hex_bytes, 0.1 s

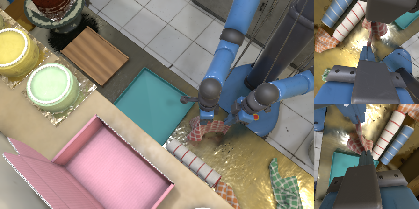R 134 1066 293, -1 97 -24, -5 -24 -97, 2. L 232 1062 288, -43 88 -19, 6 25 97, 3. Base. Camera 2078, -5 94 33, 100 5 0

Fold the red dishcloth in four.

82D85682184383B73DF1F7C67F17F08177D7756F05800800800
